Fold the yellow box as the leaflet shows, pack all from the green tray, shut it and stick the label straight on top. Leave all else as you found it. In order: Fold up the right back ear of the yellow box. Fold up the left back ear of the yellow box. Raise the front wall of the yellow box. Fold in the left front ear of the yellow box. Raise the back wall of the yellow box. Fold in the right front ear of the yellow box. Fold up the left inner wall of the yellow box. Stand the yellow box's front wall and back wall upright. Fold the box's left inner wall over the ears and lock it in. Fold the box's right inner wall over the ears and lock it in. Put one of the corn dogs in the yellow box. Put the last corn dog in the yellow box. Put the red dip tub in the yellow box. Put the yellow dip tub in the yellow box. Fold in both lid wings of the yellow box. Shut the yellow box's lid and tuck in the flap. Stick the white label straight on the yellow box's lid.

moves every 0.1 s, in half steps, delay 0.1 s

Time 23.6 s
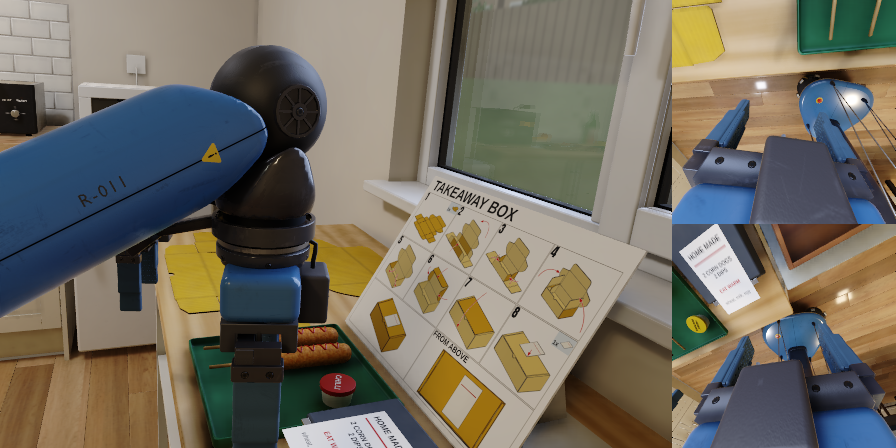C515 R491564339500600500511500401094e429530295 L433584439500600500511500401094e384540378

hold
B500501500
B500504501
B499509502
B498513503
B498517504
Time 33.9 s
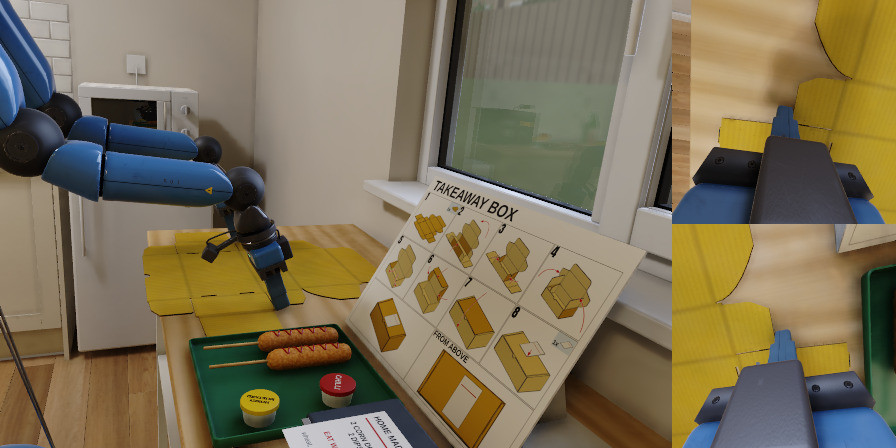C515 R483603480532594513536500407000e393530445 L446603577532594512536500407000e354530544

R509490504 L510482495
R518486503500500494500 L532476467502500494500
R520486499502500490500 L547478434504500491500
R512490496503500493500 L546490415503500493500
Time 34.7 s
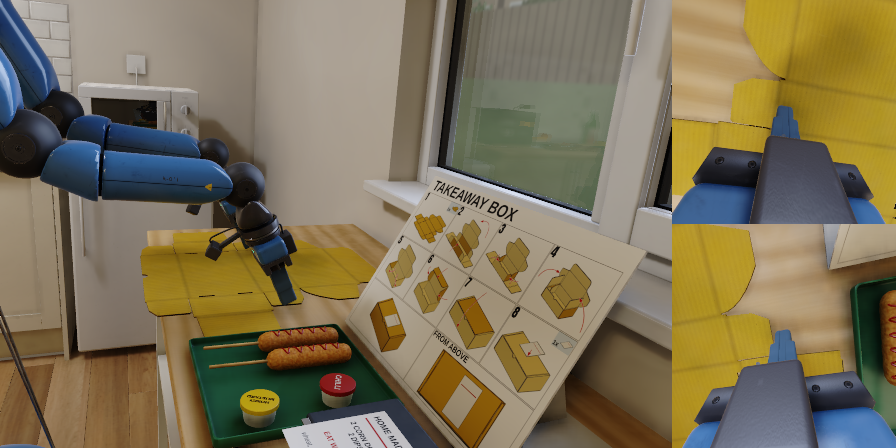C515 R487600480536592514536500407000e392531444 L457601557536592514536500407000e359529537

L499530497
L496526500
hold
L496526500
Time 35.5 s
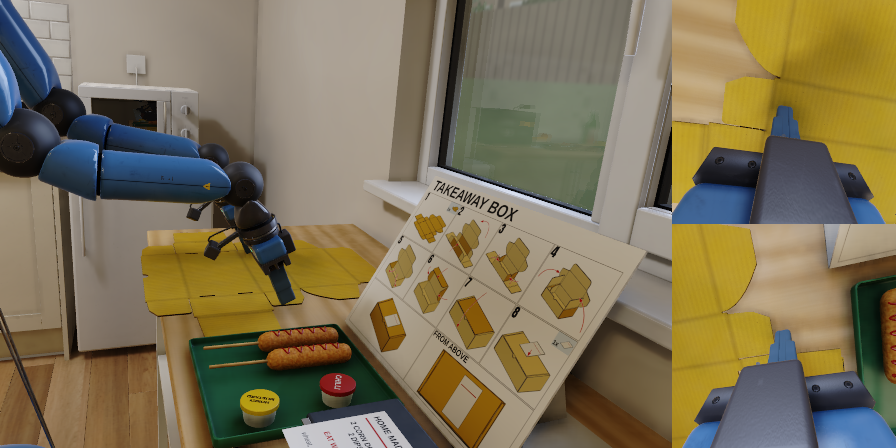C515 R486600480537592514536500407000e392531444 L458603556538592515536500407000e360528536

R507506503
hold
hold
R504502501
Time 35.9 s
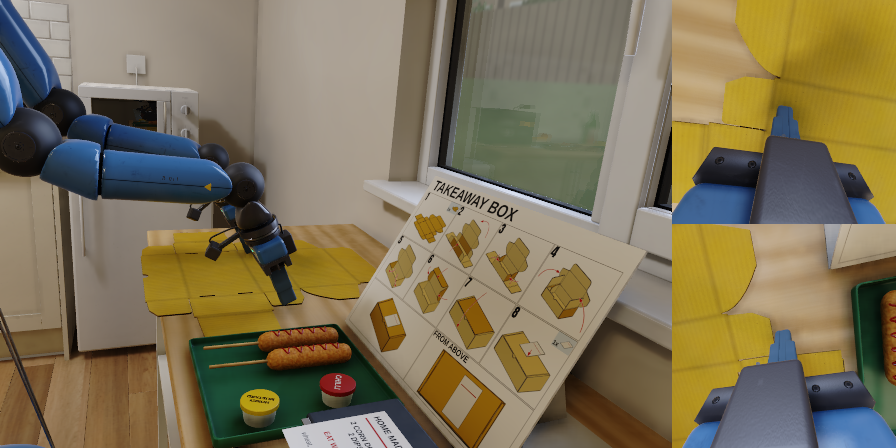C515 R487600480537592514536500407000e393530444 L458603556537592515536500407000e360528536

hold
R504506501
R502514505
R502520507
R502518507
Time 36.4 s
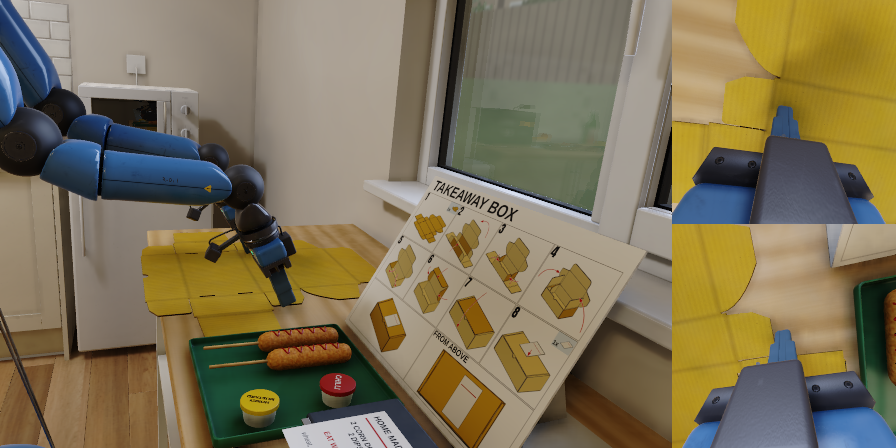C515 R487601481537592514536500407000e393530444 L458603556537592515536500407000e360528536

R501512509
R500506511
R500504511
R501504509
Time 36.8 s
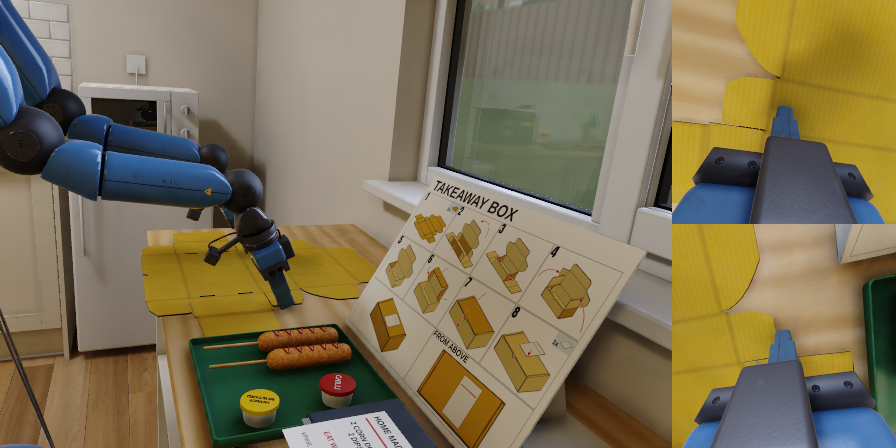C515 R486603482537592514536500407000e393530445 L458603556538592515536500407000e361528536

R502502507
R502496507
R501486509
R500478511
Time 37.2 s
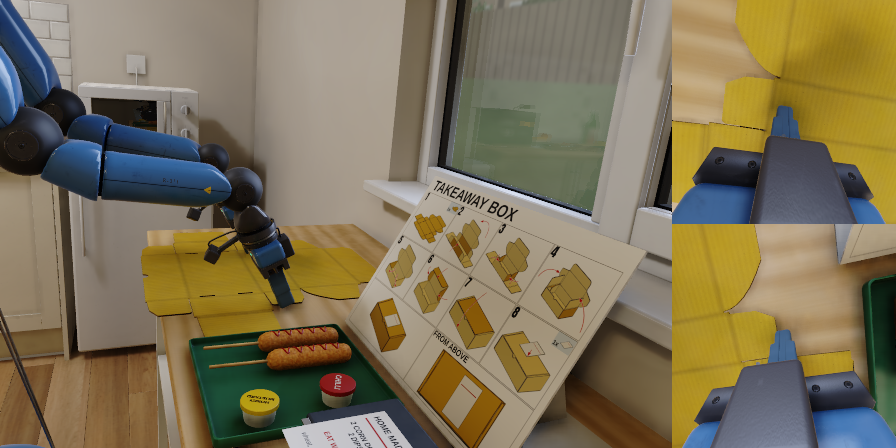C515 R486602482537592513536499407000e393530445 L458603556537592515536501407000e361528536

R499474513
R498472516
R495470524
R493470529
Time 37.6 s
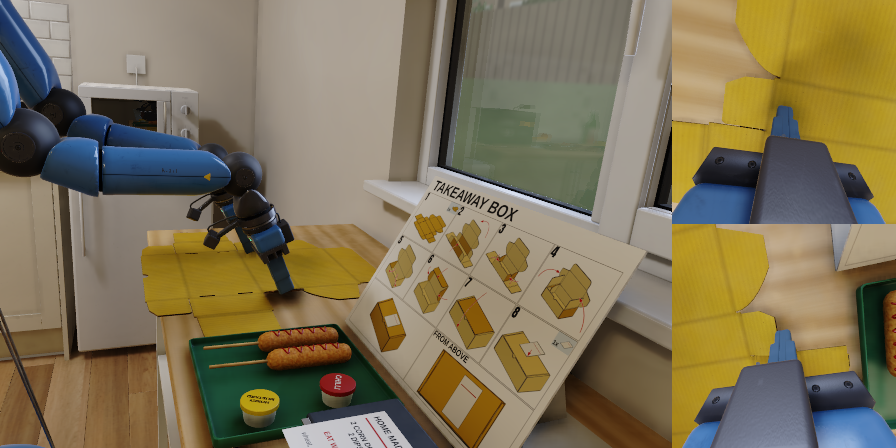C515 R485595484537592513536499407000e391531445 L458603556537592515536500407000e361528536

R491476535
R489486541
R486498546
R487506551
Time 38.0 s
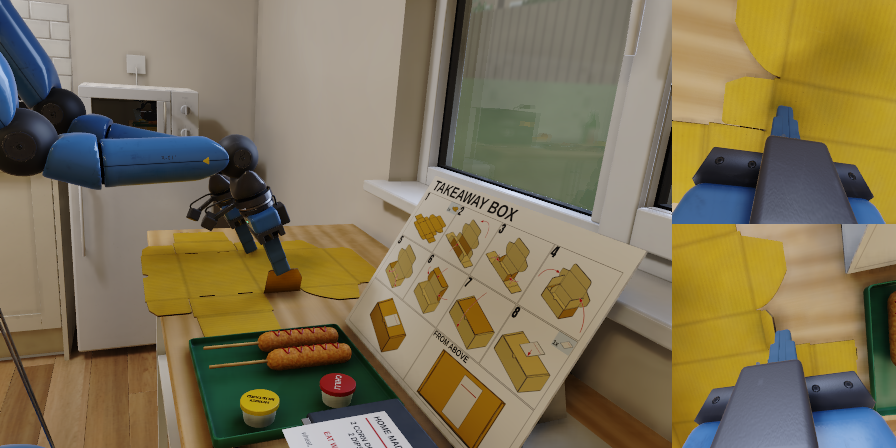C515 R482590491537592513536499407000e390531447 L458603556538591515536500407000e361528536

R486510553
R485518550
R487524544
R489532539
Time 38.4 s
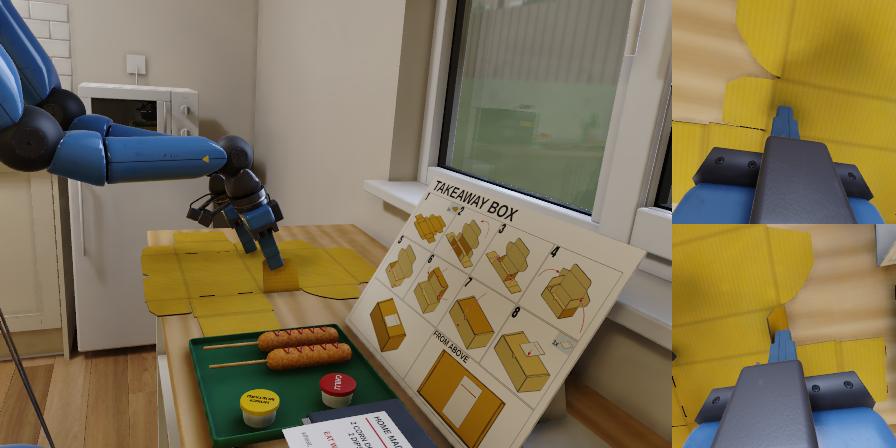C515 R478592502537592514536499407000e390530452 L458603556538592515536500407000e360528536

R492538531
R496538522
R498534512
R500528506
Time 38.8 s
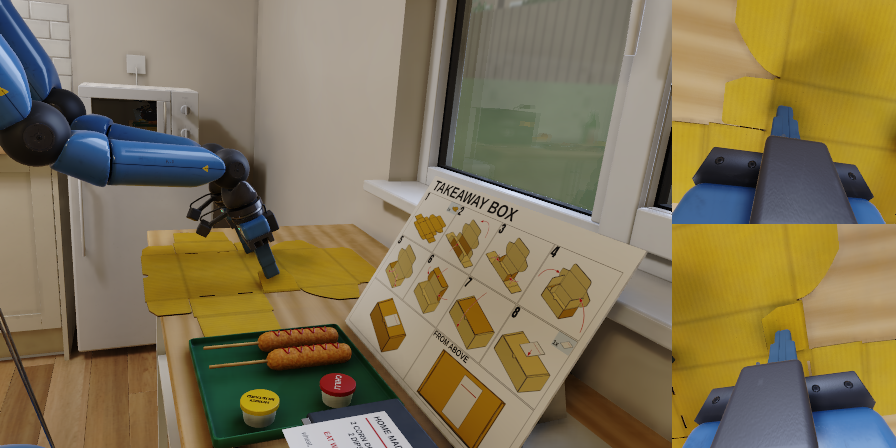C515 R476599508537592514536499407000e391529455 L458603556538592515536500407000e360528536

R501510498501498503540
R499486491501498503540
R484472481500500500540
R456470470500500500540
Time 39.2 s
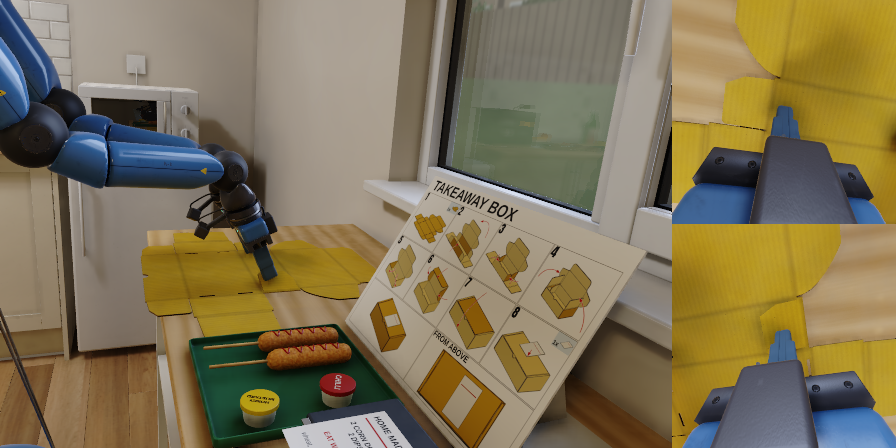C515 R475598507536592515537500407000e390529454 L458603556537592515536500407000e360528536

R434482481497500507540 L496518500
R430500520492500521540 L496500500
R442512550491500524540 L492486510
R459518557494500515540 L489476534
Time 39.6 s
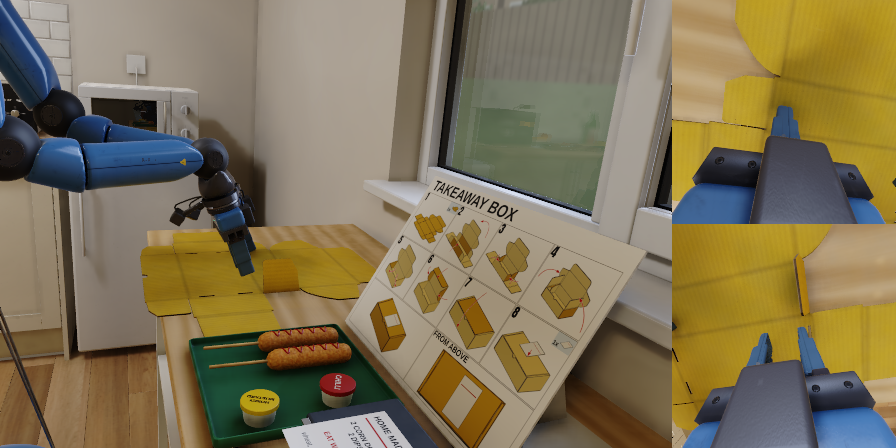C515 R461596506528595511537501407046e381534450 L457602555536592514536500407000e360528536

R475522544498500506540 L479478550
R484522524 L475482553
R492522510 L477490553
R499524502 L477502553
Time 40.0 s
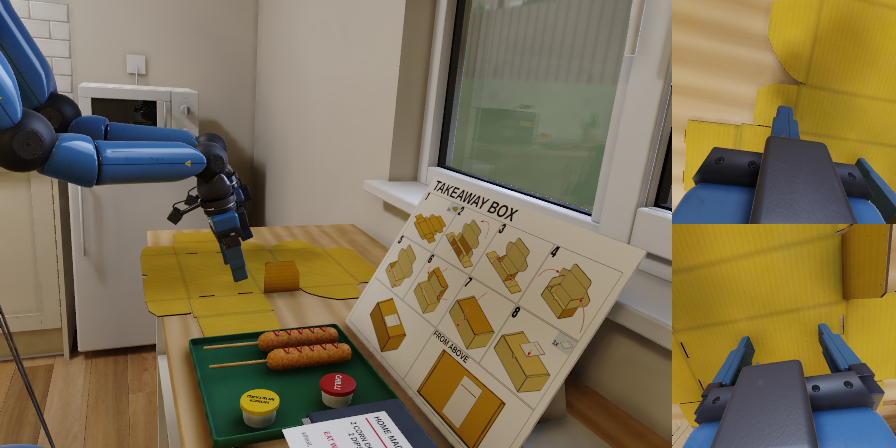C515 R456601515524597509537500407093e384531456 L454598566537592514536500407000e356530539

R502526501 L479510554
R502528501 L481514555
R500534500500500500500 L485514544
R501536498 L497510525
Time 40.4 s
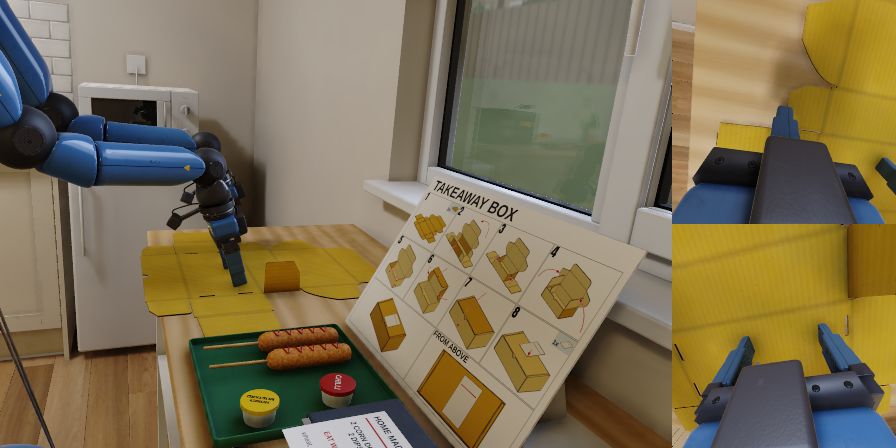C515 R456603515524597510536500407093e384530457 L448599577537592514536500407000e354531543

hold
hold
hold
hold
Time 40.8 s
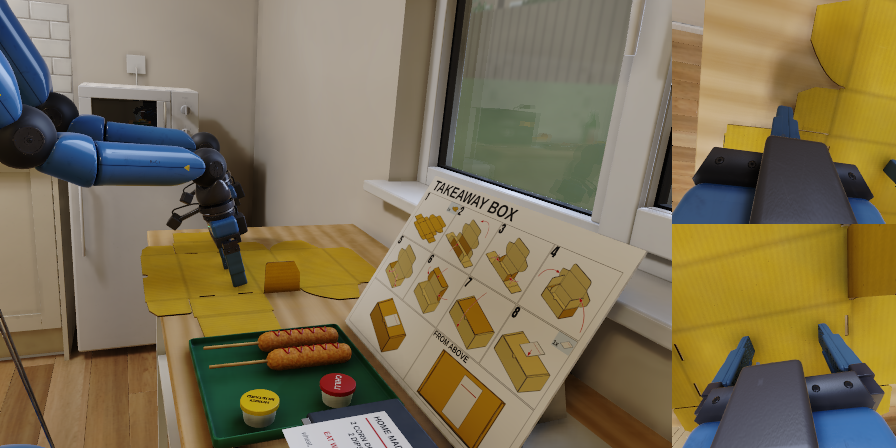C515 R456603515524597509536500407093e385530457 L448600579537592514536500407000e353531544

R500536500
L507506503
L511508504
hold
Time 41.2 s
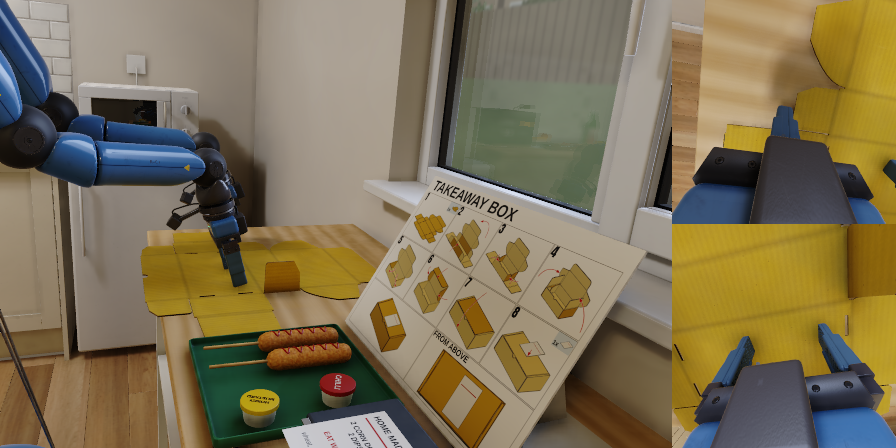C515 R456603515524597509536500407093e385530457 L448600579537592514536500407000e354531544

hold
hold
L506516500
L508524497499500502500
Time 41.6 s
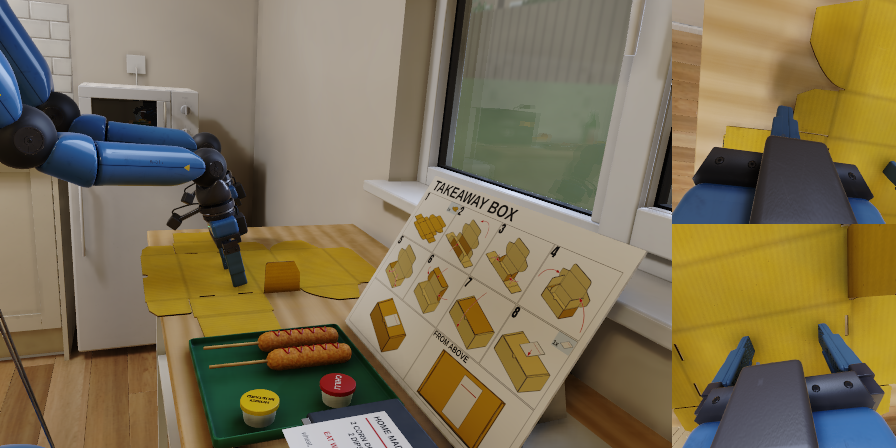C515 R456603515524597509536500407093e385530457 L448600579537592514536500407000e354530544

L508522497
L507516498
L508512497
L511508494
